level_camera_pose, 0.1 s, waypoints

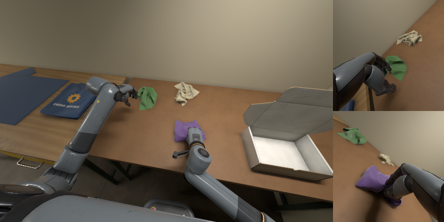R 127 587 325, 6 93 37, 14 -37 92, 0, tips 16 37 125, 24 53 126, 6 53 126, -13 48 121. L -198 476 497, 6 99 12, -40 13 -91, 41, tips 17 -18 124, 26 -75 124, 6 -76 125, -15 -75 121. Base. Head 9 49. Camera 625, 0 75 66, 100 0 0
R532647331506593537514463592000t500500500i500500500m500500500r500500500 L450619374506599512460513409041t500500500i500500500m500500500r500500500 B500500500 E500500

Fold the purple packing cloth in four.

Rt505534485i498480491m500489494 L450619375506599512461513409041i500501501m500501499 E503500
